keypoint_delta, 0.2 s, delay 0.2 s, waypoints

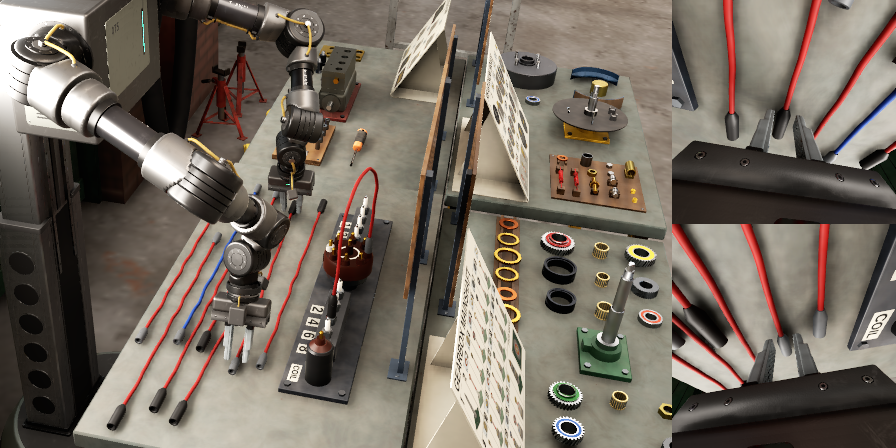R -117 1193 1326, -6 94 -34, 99 0 -16, 26. L -31 1194 1901, 4 97 26, -99 0 15, 28. Base. Camera 1219, 4 55 84, 100 -7 0

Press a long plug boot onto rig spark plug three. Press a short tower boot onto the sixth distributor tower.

R498509497501500499501500500 L500509502502500500502500500 B500500500
